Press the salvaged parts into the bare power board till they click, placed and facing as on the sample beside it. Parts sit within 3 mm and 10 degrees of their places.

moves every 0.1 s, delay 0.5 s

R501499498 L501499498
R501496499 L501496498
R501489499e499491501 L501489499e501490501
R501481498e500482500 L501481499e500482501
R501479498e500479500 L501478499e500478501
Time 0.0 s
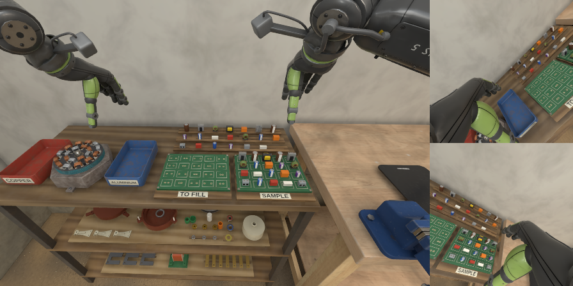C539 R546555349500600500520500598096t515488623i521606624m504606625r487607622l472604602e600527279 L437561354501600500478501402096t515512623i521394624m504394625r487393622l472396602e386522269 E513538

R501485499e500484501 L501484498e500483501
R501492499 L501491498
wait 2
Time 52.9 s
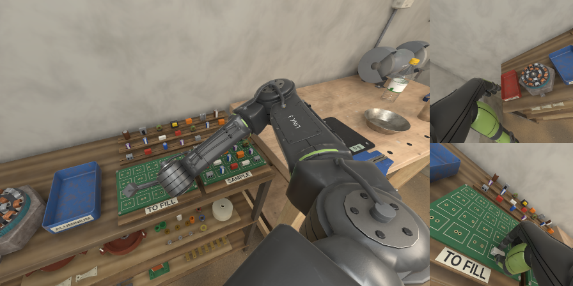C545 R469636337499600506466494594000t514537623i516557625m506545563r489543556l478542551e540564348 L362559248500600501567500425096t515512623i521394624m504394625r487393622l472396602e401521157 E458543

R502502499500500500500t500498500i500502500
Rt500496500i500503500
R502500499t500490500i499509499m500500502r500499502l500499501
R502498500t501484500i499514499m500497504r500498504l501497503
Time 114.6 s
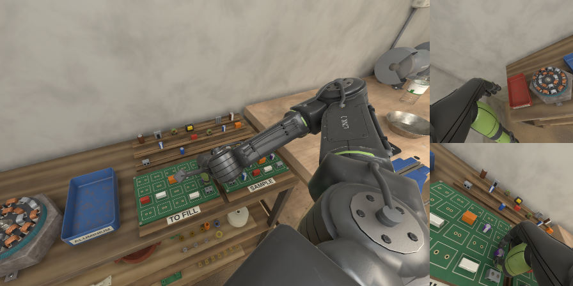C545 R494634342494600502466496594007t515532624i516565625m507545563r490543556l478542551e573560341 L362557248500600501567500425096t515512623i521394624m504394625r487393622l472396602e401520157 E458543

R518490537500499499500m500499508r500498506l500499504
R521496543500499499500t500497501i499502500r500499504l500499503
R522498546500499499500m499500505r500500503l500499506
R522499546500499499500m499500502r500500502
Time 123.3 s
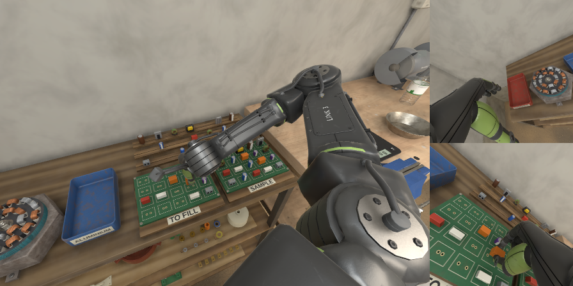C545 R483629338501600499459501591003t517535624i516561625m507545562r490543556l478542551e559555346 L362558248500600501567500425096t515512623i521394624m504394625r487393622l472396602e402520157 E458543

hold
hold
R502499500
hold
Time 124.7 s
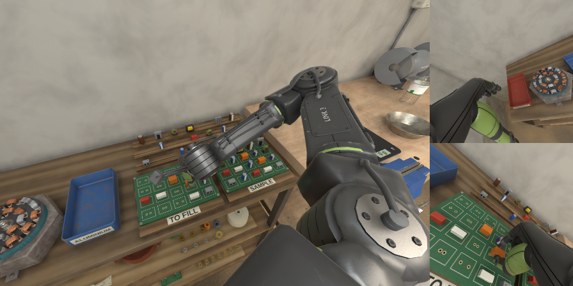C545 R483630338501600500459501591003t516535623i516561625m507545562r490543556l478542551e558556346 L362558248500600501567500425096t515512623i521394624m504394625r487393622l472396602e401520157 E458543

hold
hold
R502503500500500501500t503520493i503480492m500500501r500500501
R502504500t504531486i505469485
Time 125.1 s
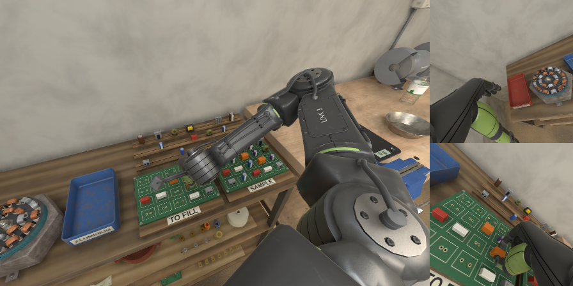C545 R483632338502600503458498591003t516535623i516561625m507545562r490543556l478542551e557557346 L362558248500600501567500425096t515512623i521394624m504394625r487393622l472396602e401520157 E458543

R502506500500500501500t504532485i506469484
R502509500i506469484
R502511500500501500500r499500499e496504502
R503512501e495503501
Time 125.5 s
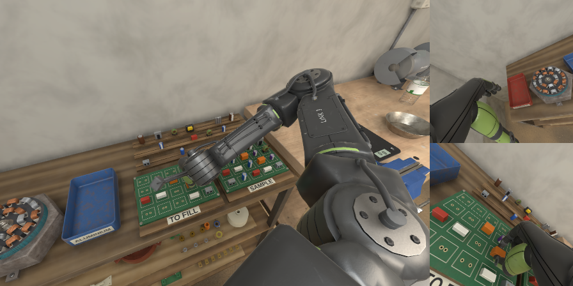C545 R483632338502600503458498591003t516535623i516561625m507545562r490543556l478542551e557557347 L362558248500600501567500425096t515512623i521394624m504394625r487393622l472396602e401520158 E458543

R503514501
R503515501
R504515502499500499500
R502513501
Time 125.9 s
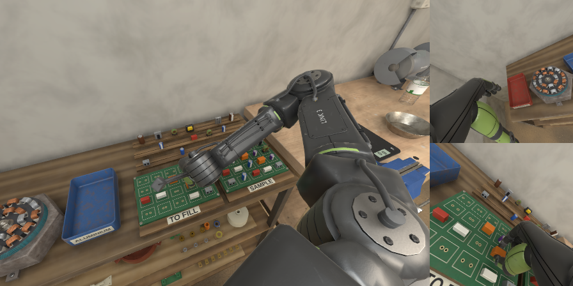C544 R483633338499600503458497591001t516536623i516560624m507545563r490543557l478542551e557558347 L362558248500600501567501425096t515512623i521394624m504394625r487393622l472396602e401520158 E458543

R502508501
R502503501
R502503501
R502503501
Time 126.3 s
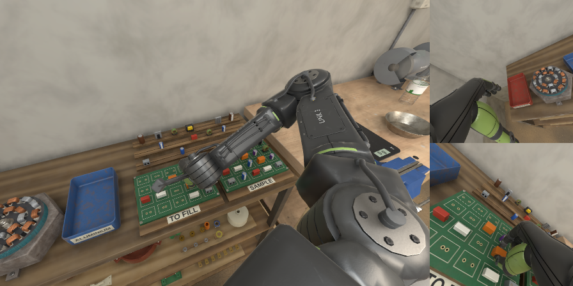C544 R483634339499600504458496591001t515536623i516560624m507545563r489543556l478542551e556558348 L362557248500600501567501425096t515512623i521394624m504394625r487393622l472396602e401520159 E458543

hold
hold
Rt502525489i504476489
R501502501t501509497i502491497
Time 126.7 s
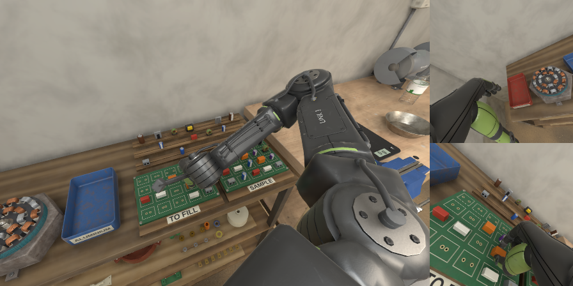C544 R483633338499600504458496591001t516536623i516560624m507545563r489543556l478542551e557557347 L362557248500600501567501425096t515512623i521394624m504394625r487393622l472396602e401520158 E458543

R501501501t500499500i499501500
R500501500t499497500i499503500
R500500500t499495500i498505500
R501498500t499490500i499509500m500499505r500498504l501498502
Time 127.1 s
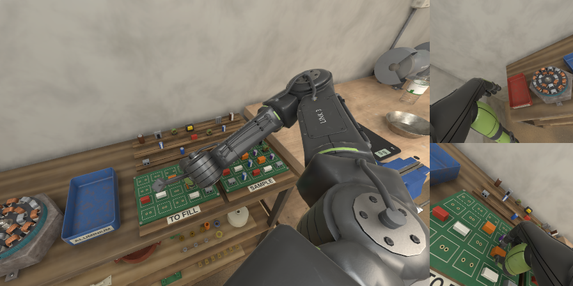C545 R483633338499600503458497591002t516536623i516560624m507545563r489543556l478542551e557557347 L362557248500600501567501425096t515512623i521394624m504394625r487393622l472396602e401520158 E458543

R502493501t499491500i498506500m500500506r500499503l500499503
R502489502t499495501m500500506r500498507l501498506
R503482509i500500501m500500502r500500504
R505476519m500500502r500500504l500500503
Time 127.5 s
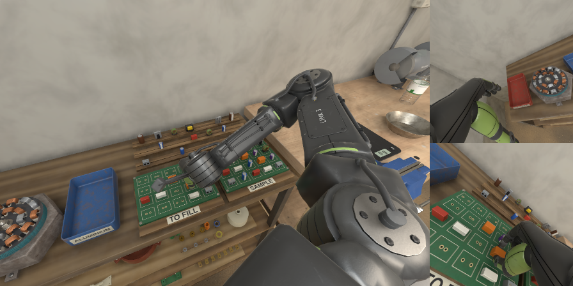C545 R483633338500600503458497591005t516533624i516562625m507545563r489543556l478542551e557557346 L362557248500600501567500425096t515512623i521394624m504394625r487393622l472396602e401520157 E458543

R507476531m500500502r500500502l500500502e523487492
R509481540r500500502e525489491
R511488547499500500500m500500502
R512494550r500500501l501500501
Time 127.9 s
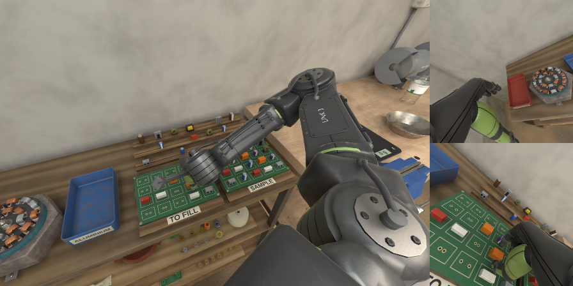C545 R483631338500600503458497591018t515524624i515570625m507545569r490541560l478540554e558556346 L362557248500600501567500425096t515512623i521394624m504394625r487393622l472396602e402520157 E458543

R512498551m500500502r500499501
R511499551500501500500
R511500550
R511500550499500500500m500499501
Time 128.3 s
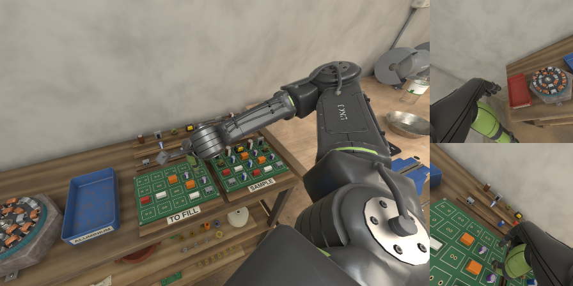C545 R485622350500600503458497591018t515524625i515570626m507544571r490541564l478539558e568552343 L362557248500600501567500425096t515512623i521394624m504394625r487393622l472396602e402520157 E458543

R511504550e493499503
R511508548500500500500e488499505
R510513543e485500506
R508516535500501500500e483504507
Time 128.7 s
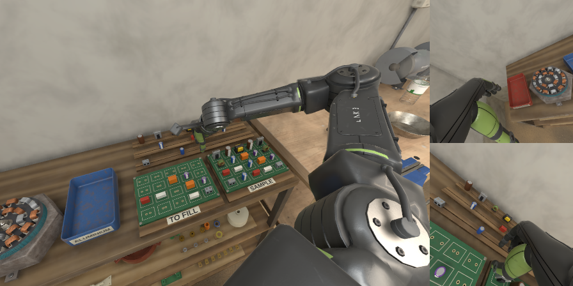C545 R489621372500600501458499591017t515524625i515569626m507544573r490540566l479539559e573552341 L362558248500600501567500425096t515512623i521394624m504394625r487393622l472396602e401520157 E458543

R505513524
R503508514
R502503506
hold
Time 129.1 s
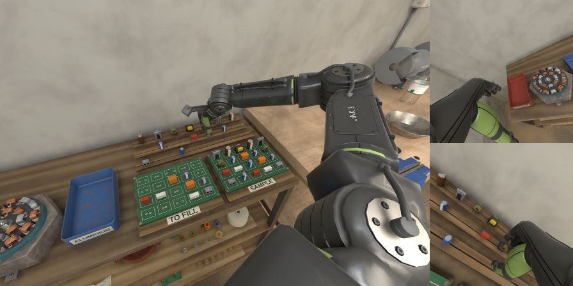C545 R493623394500600500458500591017t515524625i515569626m507543574r490540566l479539559e571552342 L362557248500600501567500425096t515512623i521394624m504394625r487393622l472396602e401520157 E458543

hold
hold
hold
hold
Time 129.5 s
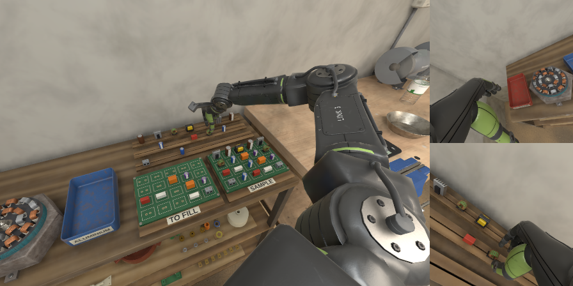C545 R496629406500600499459501591017t515524625i515569626m507543574r490540566l479539559e565554343 L362557248500600501567500425096t515512623i521394624m504394625r487393622l472396602e402520157 E458543

hold
R500499498
hold
hold
hold
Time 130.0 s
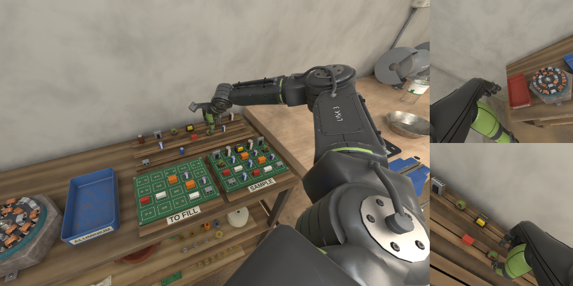C545 R496629406500600500459500591017t515524625i515569626m507543574r490540566l479539559e565554344 L362557248500600501567500425096t515512623i521394624m504394625r487393622l472396602e402520157 E458543

R500503499t500506500i500494500
R500508499
R500511499t500506500i500493500
R501510500t500505500i500493500
R501506500t500505500i500493500
R501503499t500505500i501493500
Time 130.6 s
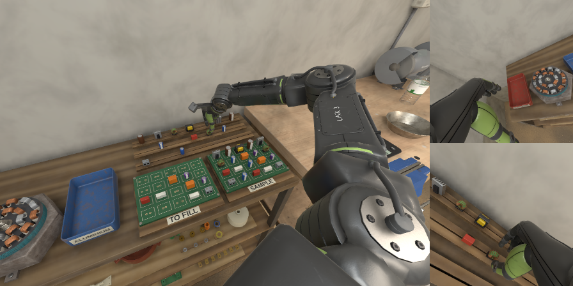C545 R496629406500600500459500591017t515524625i515569626m507543574r490540566l479539559e565554344 L362557248500600501567500425096t515512623i521394624m504394625r487393622l472396602e402520157 E458543

Rt500505500i501494500
Rt501504499i501494498
R500500499499500500500t501509496i502489495m500500498r500500498l500500498
R500499499t502514494i503484493m500500497r500500497
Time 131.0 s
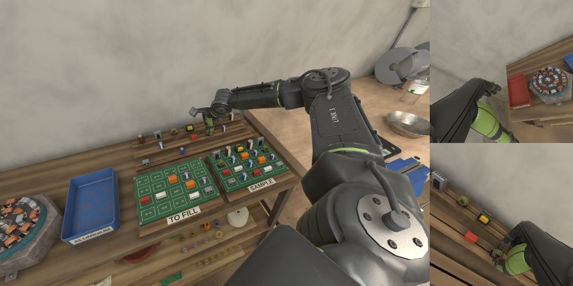C545 R496634406500600500459500591005t515532625i515560626m507543574r490540566l479539559e564556344 L362557248500600501567500425096t515512623i521394624m504394625r487393622l472396602e402520157 E458543

R500495499t502515495m500500497l501500497
R500490498m500500497r500500497
R500485494m500500497r500500497l501501498
R500484488m500500497l500500498
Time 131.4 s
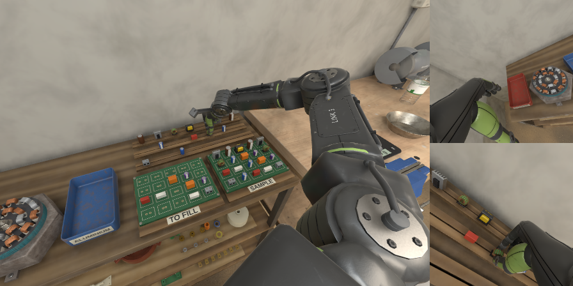C545 R496635406500600500459500591002t515534625i516558627m507543574r490540566l479539559e564556344 L362557248500600501567500425096t515512623i521394624m504394625r487393622l472396602e402520157 E458543

R498488478m500500497r500501497l500500498
R496494468
R495498458m500500497r500501497l500501498
R494499451e512499495
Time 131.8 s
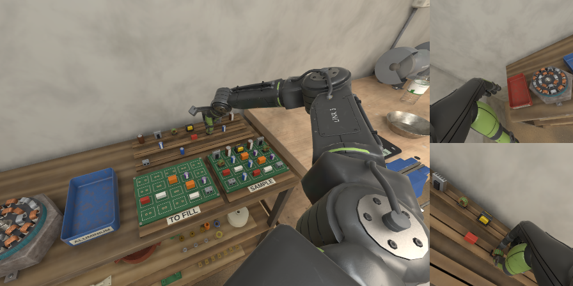C545 R495632406500600499459501591001t515535624i517557626m507544570r490540562l479539556e564555344 L362557248500600501567500425096t515512623i521394624m504394625r487393622l472396602e402520157 E458543

R494499447m500500497r500501498l500501498e509498496
R494499447
R493500447
R494500449m500501499r500501499l500501499
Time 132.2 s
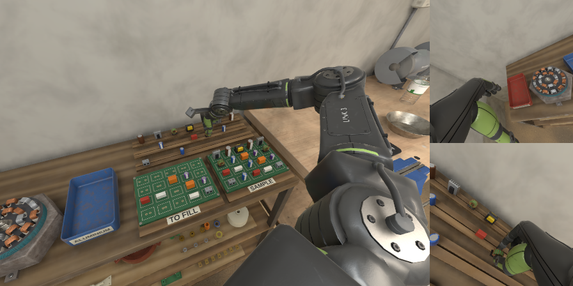C545 R494629395500600499459501591001t515535624i517557626m507544567r490541559l479540554e569554342 L362557248500600501567500425096t515512623i521394624m504394625r487393622l472396602e401520157 E458543

R495501454
R495501462
R497501474
R498500484e494498502
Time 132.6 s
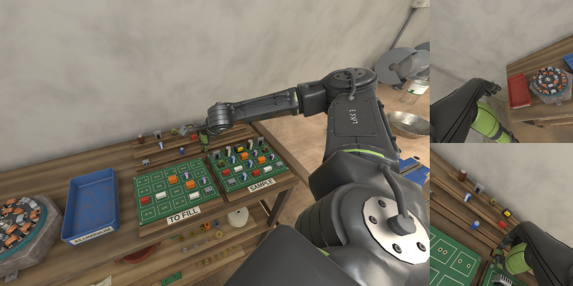C545 R492629373500600499459500591001t515535624i517557626m507544564r490542557l478541552e574554341 L362558248500600501567500425096t515512623i521394624m504394625r487393622l472396602e401520157 E458543

R500500492e496497502
Le499500500
Re500498500
hold
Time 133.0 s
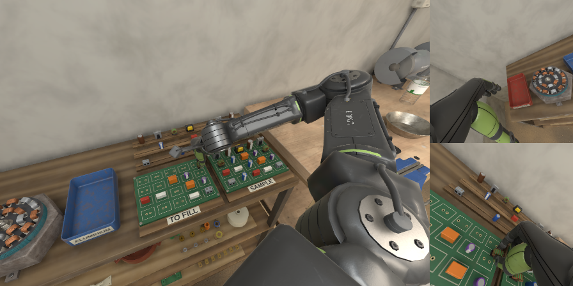C545 R490630355500600499459501591001t515535624i517557626m507545563r490542556l478542551e572556341 L362558248500600501567500425096t515512623i521394624m504394625r487393622l472396602e401520157 E458543

hold
R500500499500502500500
R500501500501504500500
R500502500
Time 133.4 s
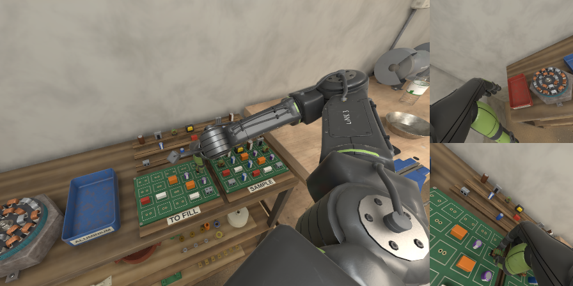C545 R490630352500600499459501591001t515535624i517557626m507545563r490542556l478542551e571555342 L362558248500600501567500425096t515512623i521394624m504394625r487393622l472396602e401519157 E458543

R501503500500501500500
R501503500
R501503499t503514495
R501502499
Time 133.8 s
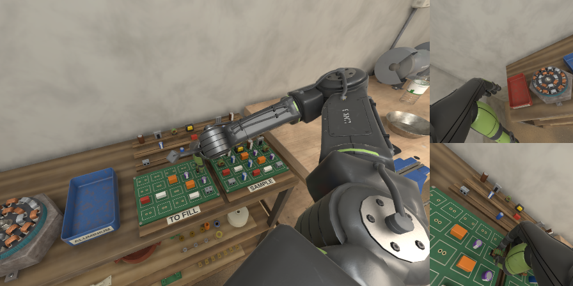C545 R489630352500600499461501592001t515535624i517557626m507545563r490542556l478542551e571555342 L362557248500600501567500425096t515512623i521394624m504394625r487393622l472396602e401520157 E458543

hold
hold
hold
hold
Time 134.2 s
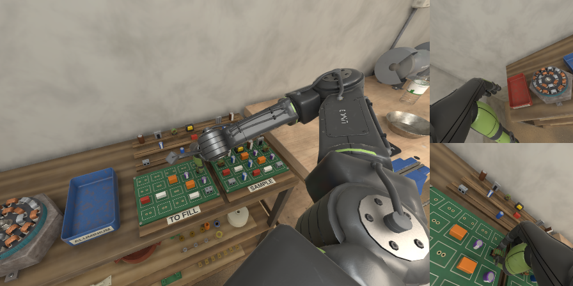C545 R489631352500600499463501593001t515535624i517557626m507545563r490542556l478542551e569555343 L362557248500600501567500425096t515512623i521394624m504394625r487393622l472396602e401520157 E458543

hold
R501498500
hold
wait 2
R501500500501499500500t504523491i504477490m500500501l501500501
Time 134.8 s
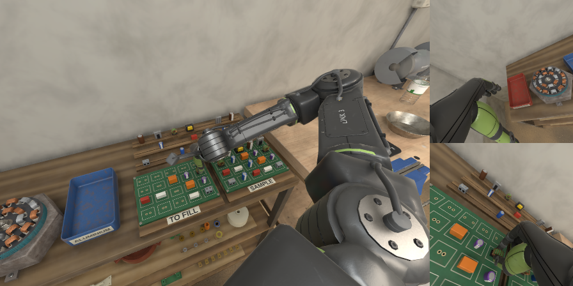C545 R489632352501600499463501593001t516535624i517557626m507545563r490542556l478542551e569556343 L362557248500600501567500425096t515512623i521394624m504394625r487393622l472396602e401520157 E458543

R501502500501498500500t505534484i506467482
R501504500t505534483i507466481
R501505500t505535483m500500499
R501507499l500500499
R501510499t505534483
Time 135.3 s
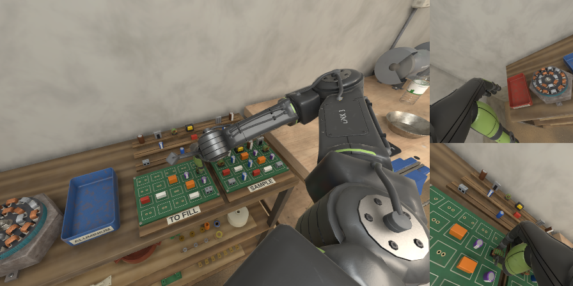C545 R490632352500600499463501593001t516535624i517557626m507545563r490542556l478542551e569556343 L362557248500600501567500425096t515512623i521394624m504394625r487393622l472396602e401520157 E458543

R502512500
R502514500t504534483i507466480
hold
R502513501
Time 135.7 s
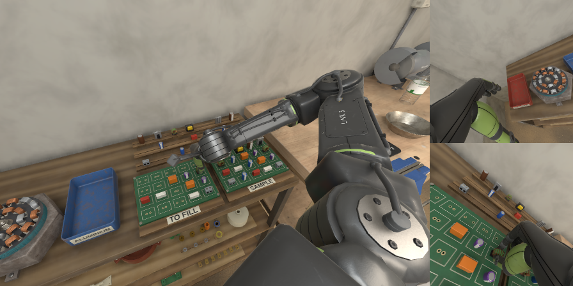C545 R489633353500600500461500592000t516535624i516556625m507545564r490543556l478542552e569556343 L362557248500600501567501425096t515512623i521394624m504394625r487393622l472396602e401520158 E458543

R502507501
R502501501
R501498500
R501496500
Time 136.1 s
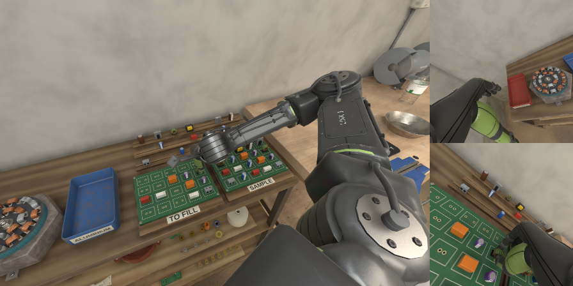C544 R489633353499600501461499592000t515536624i516556625m507545563r490542556l478542551e569557344 L362557248500600501567501425096t515512623i521394624m504394625r487393622l472396602e401520158 E458543

R501495500
hold
hold
R501498499501499501500t501519493i503482492
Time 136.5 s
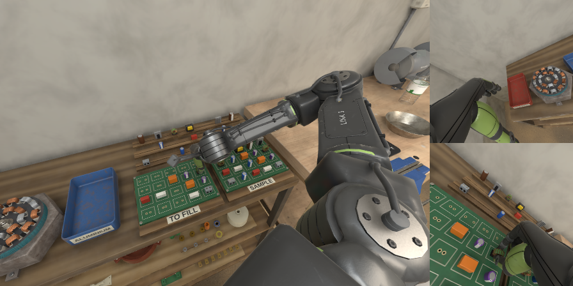C544 R489633353500600500461500592000t515535624i516556625m507545563r490542556l478542551e569556343 L362557248500600501567501425096t515512623i521394624m504394625r487393622l472396602e401520158 E458543

R501499498501498501500t499500500i500499500
Rt500498500i500502500
Rt500496500i500504500
Rt500491500i499509499m500500502r500499502l500499501
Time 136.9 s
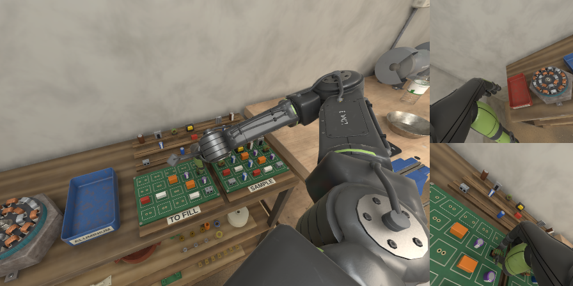C545 R490632352501600500461500592000t516535624i516556625m507545563r490542556l478542551e570556342 L362557248500600501567500425096t515512623i521394624m504394625r487393622l472396602e401520157 E458543

R501499499i499510499m500497504r500497503l501497503
R501496499t499496500i499507500m499499507r500498506l500499504
R501491500i500502500m499500504r500499504l500499503
R500484504t500501500m500500503r500500503l500500506e503493498
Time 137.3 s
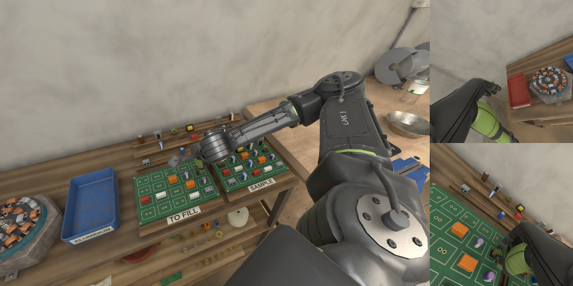C545 R490632352500600501460499591004t516533624i516559626m507545563r490542556l478542551e570557342 L362557248500600501567500425096t515512623i521394624m504394625r487393622l472396602e401520157 E458543

R499480509m500500502r500500502e503490498
R497483518i500499500m500500502r500500502
R495488528m500500502r500500502
R494495537m500500502r500500502
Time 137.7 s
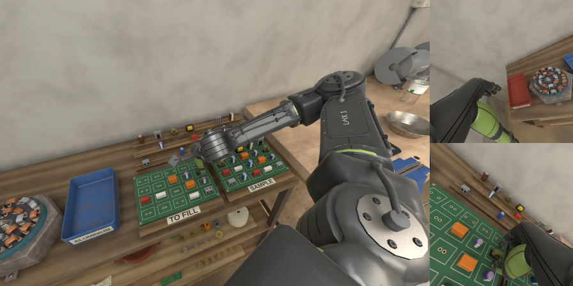C545 R490631352500600501460499591015t515525624i515568625m506543568r490540560l478540554e571556342 L362557248500600501567500425096t515512623i521394624m504394625r487393622l472396602e401520157 E458543

R493498542m500500502r500500502
R492499544500500500500m500500502r500500502
R492500545m500500502e483496506
R492503545500500500500m500501502e479497507
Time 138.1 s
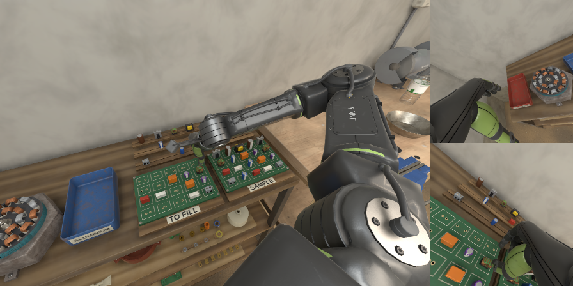C545 R488624358500600501460499591014t515526624i515568625m506543570r490540563l478539559e572553342 L362557248500600501567501425096t515512623i521394624m504394625r487393622l472396602e401520158 E458543

R492507543500499500500e478500507
R493512538
R494515531
R496513521
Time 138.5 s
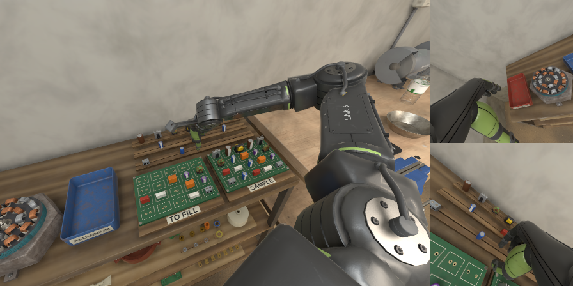C545 R485623376500600500460500591014t515526624i515568625m506543572r490540566l478540559e568552343 L362557248500600501567500425096t515512623i521394624m504394625r487393622l472396602e401520157 E458543

R499508512
R500503505
hold
hold
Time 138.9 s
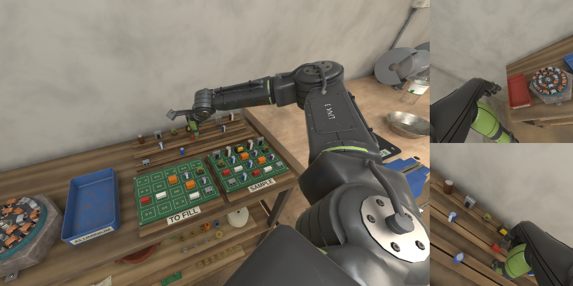C545 R481628394500600499459501591014t515526624i515568625m506543574r490540566l478540559e559553345 L362558248500600501567500425096t515512623i521394624m504394625r487393622l472396602e401520157 E458543

hold
R502505500500501500500t500504500i500496500
R502510500499502500500
R501510500t500504500i500496500
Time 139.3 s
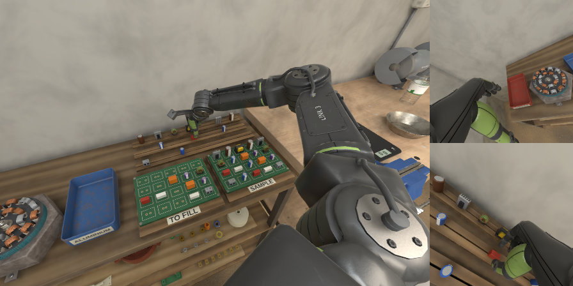C545 R480632399500600500459500591014t515526624i515568625m506543574r490540566l478540559e555555346 L362558247500600501567500425096t515512623i521394624m504394625r487393622l472396602e401520157 E458543

R500506499t500504500i500496500
Ri500496500
Rt500504500i500496500
Rt500504500i501495500
R501498499t500504500i501495500
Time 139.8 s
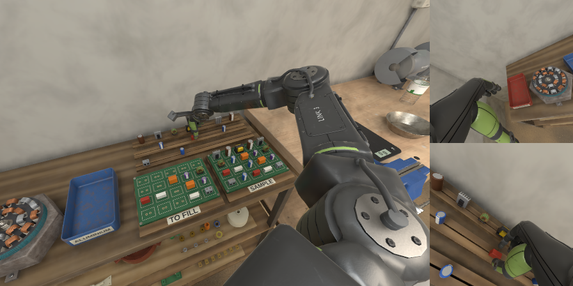C545 R480634400500600499460501592010t515529624i515565625m506543574r490540566l478540559e554556347 L362558248500600501567500425096t515512623i521394624m504394625r487393622l472396602e401520157 E458543

R501495500t499500500i500498500
R501490499t500505498i500495498m500500499r500500499
R500481494t501511496i501490496m500500497r500500497l501500498
R500474487t502515495i502487495e508488498
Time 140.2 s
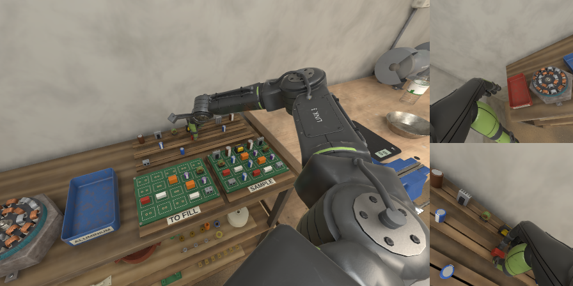C545 R480636399500600499460501592004t515533624i515561625m506543574r490540566l478540559e553557347 L362558248500600501567500425096t515512623i521394624m504394625r487393622l472396602e401520157 E458543

R500473476m500500497r500500497l501501497e511486497
R499477465i502487495m500500497r500500497
R498485455m500500497r500500497l500500498
R497492448m500500497r500500497l500500498
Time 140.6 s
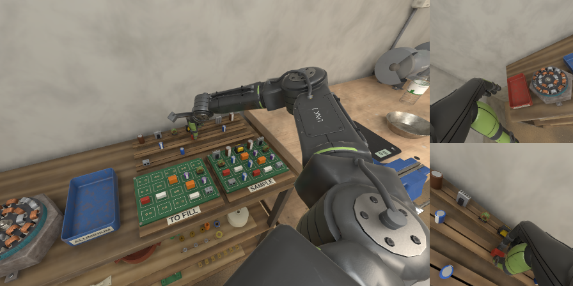C545 R480634399500600499460501592002t515534624i516558626m506544574r490540566l478540559e554556346 L362558248500600501567500425096t515512623i521394624m504394625r487393622l472396602e401520157 E458543

R497496445
R497499444m500500497r500501497l500501498e498498500
R497500444e494496501
R496500443
